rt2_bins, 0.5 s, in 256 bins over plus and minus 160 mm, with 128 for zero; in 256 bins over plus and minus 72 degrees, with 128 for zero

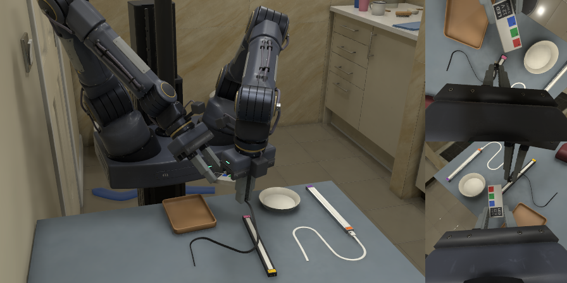R 437 -31 88, 56 42 -71, 60 -80 0, 31. L 542 -8 83, -11 -3 -99, -22 98 0, 10. Camera 1316 -406 623, -83 35 -43, 39 92 0

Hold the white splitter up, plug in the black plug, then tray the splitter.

0 122 107 129 122 138 76 255 101 143 131 127 128 193 254
